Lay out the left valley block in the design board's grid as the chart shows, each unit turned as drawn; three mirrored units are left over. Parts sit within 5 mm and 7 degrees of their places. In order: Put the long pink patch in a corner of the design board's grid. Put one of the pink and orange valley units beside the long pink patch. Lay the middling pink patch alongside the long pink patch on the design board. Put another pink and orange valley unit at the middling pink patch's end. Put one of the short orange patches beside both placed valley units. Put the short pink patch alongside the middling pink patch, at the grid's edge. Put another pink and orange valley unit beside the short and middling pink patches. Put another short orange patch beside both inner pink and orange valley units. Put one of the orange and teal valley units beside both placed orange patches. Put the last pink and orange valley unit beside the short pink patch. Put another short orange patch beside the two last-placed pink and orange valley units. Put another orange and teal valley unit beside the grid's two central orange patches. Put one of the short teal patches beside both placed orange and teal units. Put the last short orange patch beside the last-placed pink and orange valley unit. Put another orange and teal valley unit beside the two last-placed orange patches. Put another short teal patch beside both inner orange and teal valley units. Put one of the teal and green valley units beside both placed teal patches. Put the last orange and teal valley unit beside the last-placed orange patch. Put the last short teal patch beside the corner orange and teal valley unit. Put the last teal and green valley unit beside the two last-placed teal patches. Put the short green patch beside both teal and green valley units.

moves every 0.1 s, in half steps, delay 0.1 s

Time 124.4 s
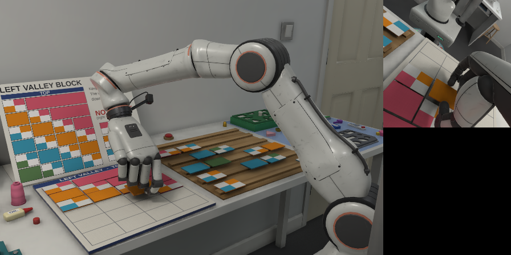C516 R468610475495600507561509422026t524533654i524598657m509563592r486560582l469559574e534522444

R503514499
R503510499
R503506499t500503500i500496499
R502502501t500501500i500499500
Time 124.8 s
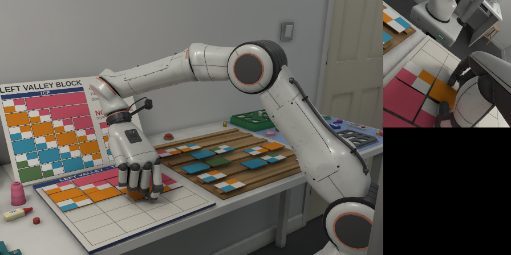C516 R468612475495600506562508422026t524533654i524598657m509563592r486560582l469559574e534523444

Rt500499500i500501500
Rt500499500i500502500
Rt500497500i500503500
Ri500503500
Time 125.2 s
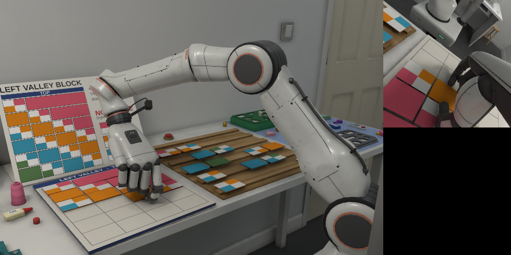C516 R468612475495600506562508422028t524532655i524599656m509563592r486560582l469559574e534523444

R503498499
Ri500502501
hold
Ri500502501
Ri499502500
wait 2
R503492499r501500500l499500500
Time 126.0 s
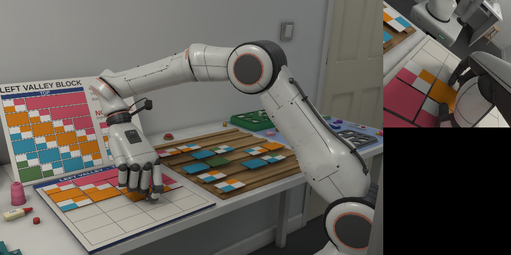C516 R468612475495600506562508422031t524530655i523601656m509563592r486560582l469559574e534523444

R503484499t499497505i499505506m500500501r501500501
R508474501t497499505i499503507m500499506r500499503l500498505
R518470505t497500503i499501504m500500508r500496505l501499505
R541468511t498501502m500500508r499498508l502498507
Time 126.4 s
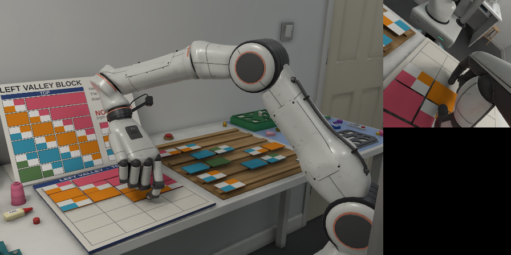C516 R470608476495600506562508422034t521529659i522605663m509562598r487558585l469557578e536521443

R563472515499502497500t501500502m500500507l501499505
R581480518497502497500r499501505l501498504
R592490522r500500503l500500502
R596496524497502497500m500500501r500500503l500500502
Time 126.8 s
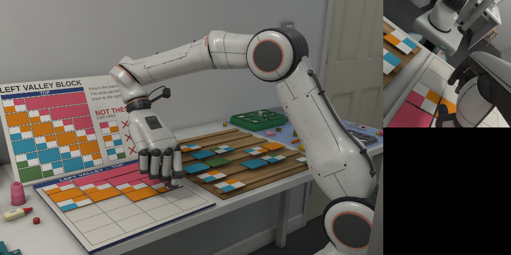C516 R485604480495600505561507421033t522529661i522605662m509562604r486557592l470555584e546514441

R598498523
R600502523498500495500
R600504523498500495500l501500500
R596506524496502494500
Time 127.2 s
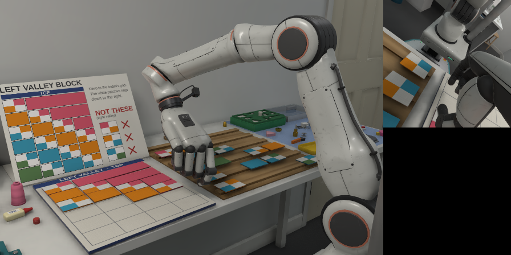C516 R506604485496600504561505421033t522529661i522605662m509562605r486557594l469556585e557509439

R596506524
R588508521498502495500
R573506515
R548506510
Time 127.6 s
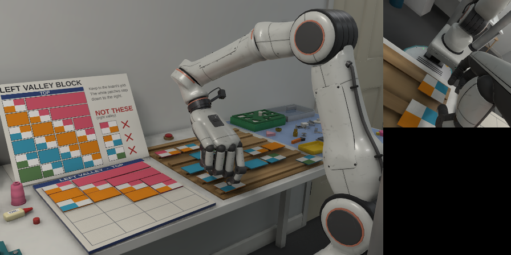C516 R524606489497600502560503420033t522529661i522605662m509562605r486557594l470556585e564507437

R526504506
hold
R504500501499500497500
hold
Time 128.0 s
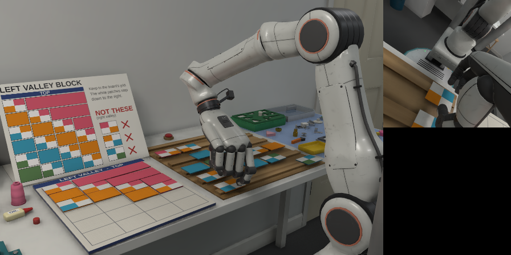C516 R527607490498600501560502420033t522529661i522605662m509562605r486557594l470556585e565507438

hold
R501512498
R501524498
R503524499
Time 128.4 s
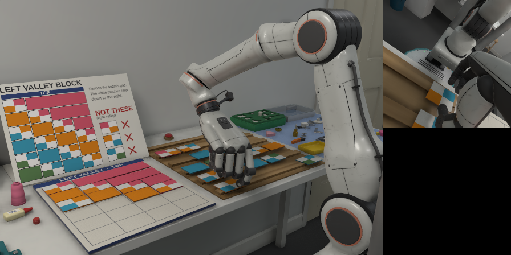C516 R527609490499600501560502420033t522529661i522605662m509562605r486557594l470556585e564507439

R503518499t501502495i501497495
R503512499t501505493i501495494
R502508501i501495496
R501506498t500503498i501496499
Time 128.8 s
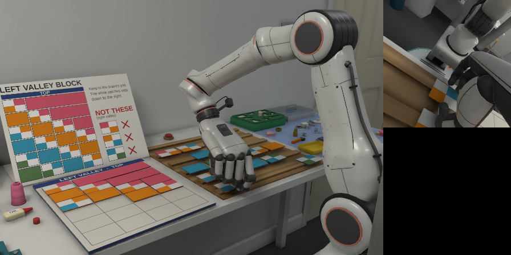C516 R528613490499600501560502420027t523533655i523600657m509562605r486557594l470556585e563507440

R501504498i500495500
Rt499498503i500499499
Rt499501503i500497499m500500498r500500498l500500498
Rt500503502m500499495r500500496l501500496
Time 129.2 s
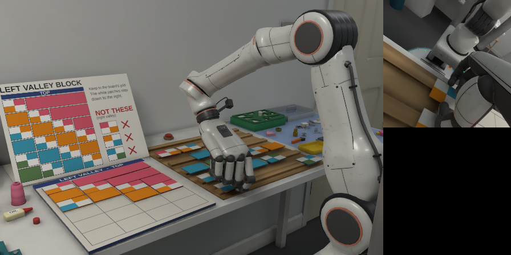C516 R528613490499600501560502420027t523532657i524598656m509562605r486557593l470556584e563507440

Rt500504499r500500496
Ri500497499m500500495r500500496l501501496
R502496501m500500495r500500496l501501496
R501486498m500500496r500501496
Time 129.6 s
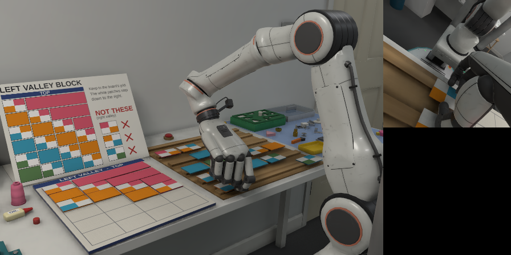C516 R528613490499600501560502420025t523533656i524597656m509562597r486557588l470557579e563507439

R495474496t501503498m500500496r500501496l500501497
R483466494
R460466487502500501500m500501497r499501497l500501497
R436470476
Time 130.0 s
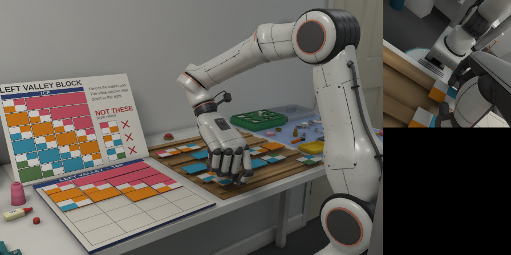C516 R523606489498600502560502420026t523533656i524597656m509562593r486558584l470558575e563507438

R416480468502500501500
R404490465i500497500m500501499r500502499
R400498464501500503500t501506498i501495500
R398500463502498505500
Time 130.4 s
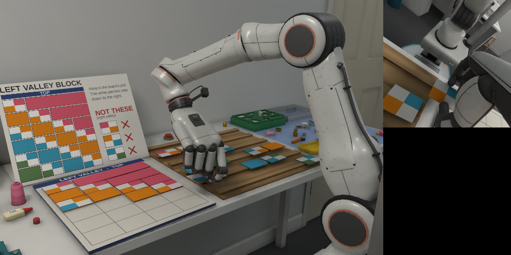C516 R503604481499600503560503420026t523533655i524597657m509563592r486559582l470558574e555510439

R398500463502498505500
R397500463502498505500
R398504463502500505500
R400506464504500506500
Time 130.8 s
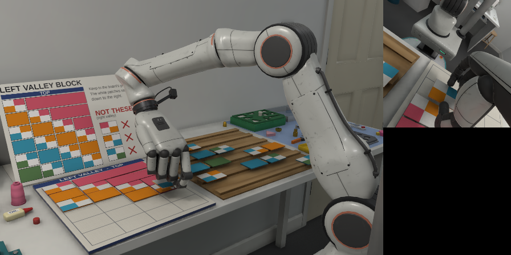C516 R481604473498600505561505421026t523533655i524597657m509563591r486560582l470558574e543515440

R398508463
R401510462502498507500
R411512468
R425510473
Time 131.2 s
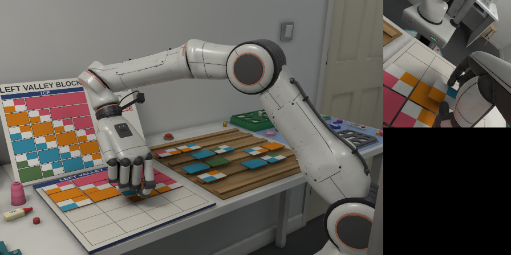C516 R460606465497600507561507421026t523533655i524597657m509563591r486560582l470558574e529525441

R453506484502500505500
R478504491
R493500497
hold
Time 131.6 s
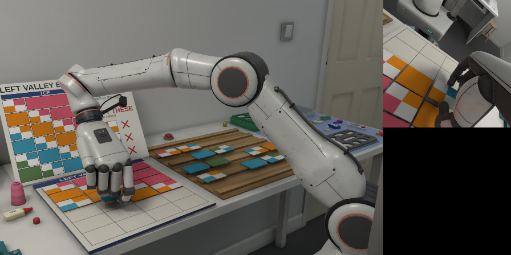C516 R453608463496600508561509421026t523533655i524597657m509563591r486560582l470558574e525529441

hold
hold
R502498501499500502500
R502500501
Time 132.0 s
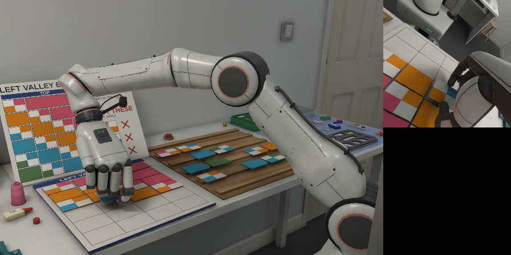C516 R452608463495600507561509421026t523533655i524597657m509563591r486560582l470558574e525528441

R504506501
R504510501500498500500
R503512499
R503510499
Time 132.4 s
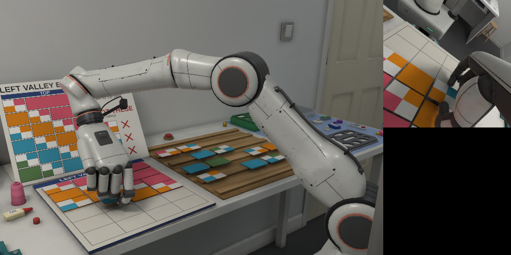C516 R452610463495600507562509422026t523533655i524597657m509563591r486560582l470558574e525529441

R502508501
R502506501
R503506499
R504504500t501504498i500496499
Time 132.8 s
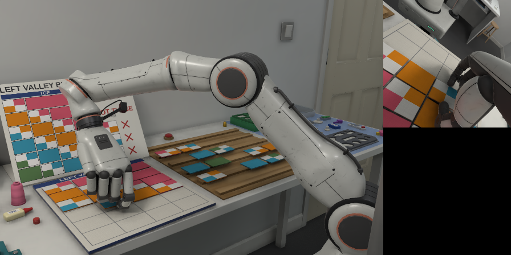C516 R452612463495600507562509422026t523533655i524597657m509563591r486560582l470558574e525529441

Rt500501500i500499500
R502502501t500499500i500501500
Ri500502500
Rt500498500i500503501
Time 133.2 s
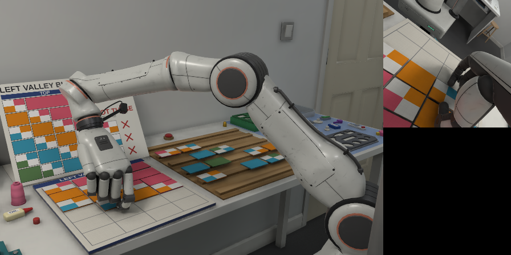C516 R452612463495600507562509422027t524532655i524597656m509563591r486560582l470558574e525529441

Rt499497501i499504501
Ri499505501
Rt500499500
Ri500506501
Ri500506502
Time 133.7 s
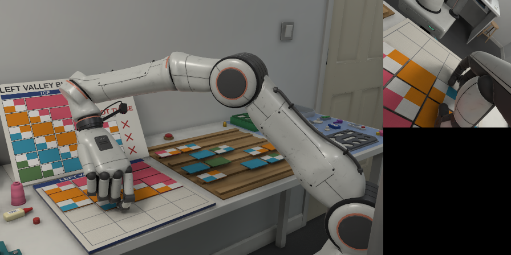C516 R452612463495600507562509422031t523529656i524600656m509563591r486560582l470558574e524529441

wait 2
R503494499i499505502
R504486500t499498504i498509507m500500501r500500501l500500501
R507476503t497499504i497509508m500499507r500499503l500498505
R515468512t498500503i498505506m500498510r500496505l500499505
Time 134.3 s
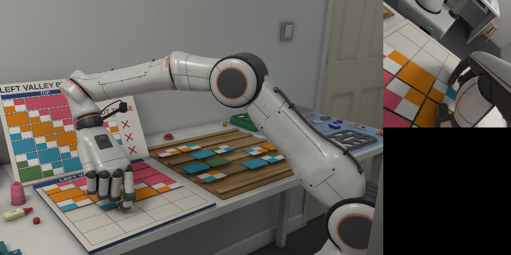C516 R453611463495600507562509422036t523528658i523607662m509563592r486559583l469558575e525528441

R529468530t498501502i499498501m500499509r500496505l500499505
R546472548498502499500t500500502i501494498m500500506r500498505l500500504
R561480564t501500500i501495497m500500504
R569490571497502497500t501500500r500500503l501500502
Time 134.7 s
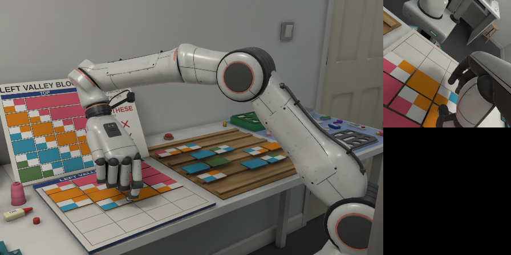C516 R460604471494600507561509422034t521528661i522606664m509562604r486555589l469557582e531525444

R573496577r500501502l501500502
R573500577498500495500r500501502l501499502
R572500575r500501502
R571500576500502496500r500501502
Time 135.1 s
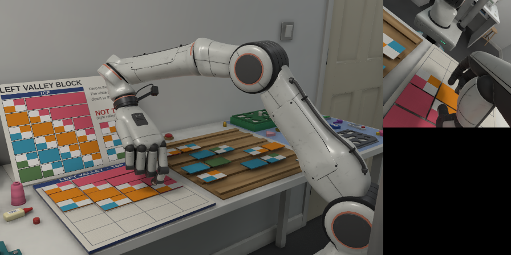C516 R475604488495600504561506421033t522529661i522605662m509562605r486556592l470556584e537523450

R573502577497502497500
R573504577497502497500
R573506577
R572508575500502496500
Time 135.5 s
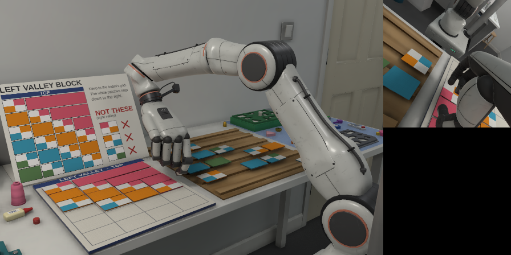C516 R490604504496600502560504420033t522529661i522605662m509562605r486557594l470556584e542524457

R566508568
R553508557
R535506537501500496500
R518504520
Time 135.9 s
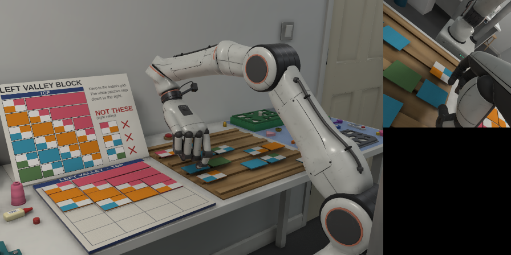C516 R502606518498600501560502420033t522529661i522605662m509562605r486557594l470556584e545526463

R509502505501500498500
hold
R501498498
hold
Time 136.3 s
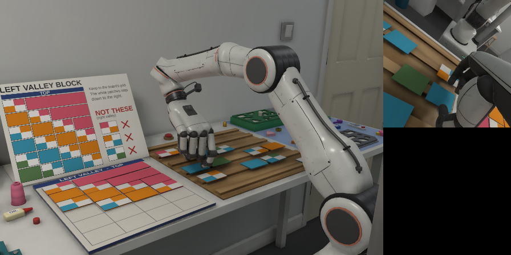C516 R504607519499600501560502420033t522529661i522605662m509562605r486557594l470556584e545527463

hold
hold
R502510501
R500520500
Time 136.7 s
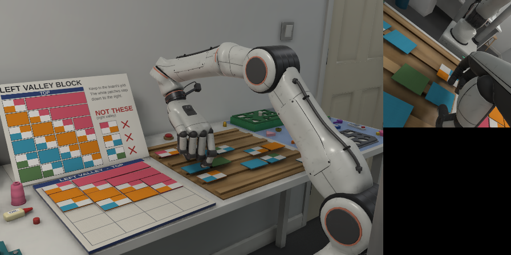C516 R504607519499600502560502420033t522529661i522605662m509562605r486557594l470556584e544527463

R500522500
R501514498t501502495i501497495
R503510499t502505493i502495494
R503508499i501495496
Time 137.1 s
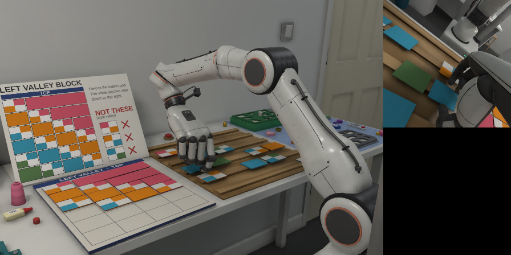C516 R503611519499600501560502420030t522530658i523602659m509562605r486557594l470556584e544528464

R502506501t501503498i501496499
R502506501i500495500
Rt500499502i500499500
Rt499500502i500498499m500500499r500500499
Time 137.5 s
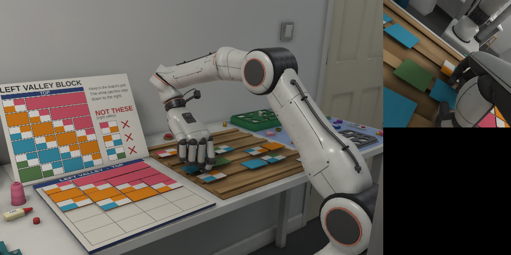C516 R504613520499600501560502420026t524533655i524598657m509562605r486557594l470556584e544528464

Rt499502502i500497499m500500496r500500496l500500496
Rt500503501m500499495l501500496
R501500498t501505497i501495499m500500495r500500496l501501496
R501496498m500500495r500500496l501501496
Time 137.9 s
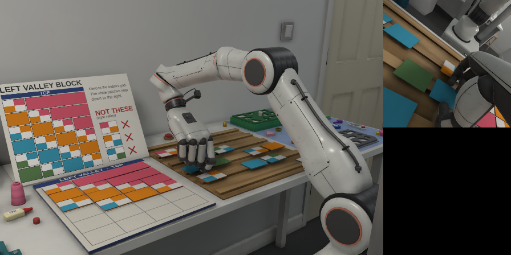C516 R504613520499600502560502420025t523533656i524598656m509561601r486557590l470556581e544528464

R501488498m500500496r500500496
R498474495t500504498m500500496r500501496l500501497
R490464488m500500496r499501496l500501497
R473464470
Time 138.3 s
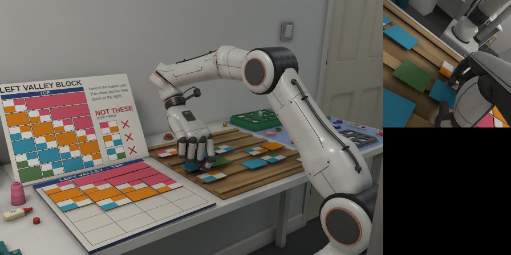C516 R503609519499600501560502420025t524533655i524598657m509561595r486557585l470557576e544527463

R458470454502500501500m500501498r499502498l500501498
R443482437
R435490430
R431496429501498503500m500501499r500501499
